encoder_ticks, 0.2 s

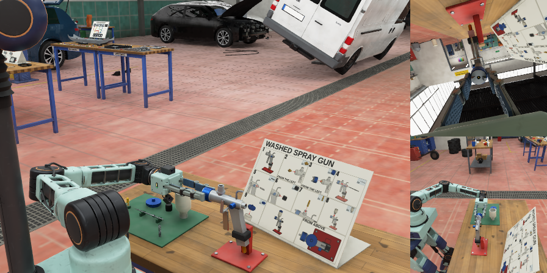R joints -79 96 -78 85 4 83 100, 474 57 173, 1 -100 0, 100 1 -4, 40. Torso joints 387. Base. Camera -471 -679 743, 75 58 -31, 61 -79 0
1143,3140,1159,3019,2090,2987,3187,40,387,0,0,2048

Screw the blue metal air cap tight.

1142,3146,1156,3018,2082,2986,3189,31,388,0,0,2048
